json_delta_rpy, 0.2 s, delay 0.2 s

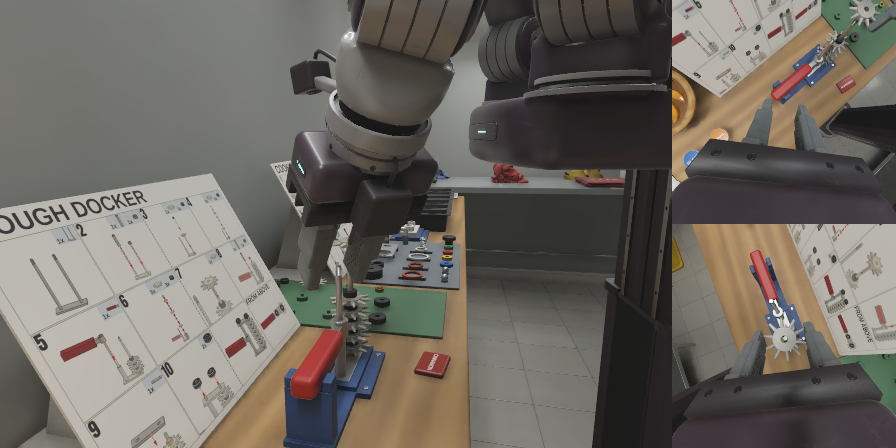R 327 115 187, 17 50 -85, 95 -31 1, 54. L 311 346 214, 30 -44 -84, -83 -55 -1, 33. Base. Camera 246 719 326, 16 -97 -19, -99 -16 -2

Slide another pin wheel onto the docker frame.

{"right": {"position": {"x": -0.1, "y": -0.3, "z": -0.4}, "grip": 0.44}}
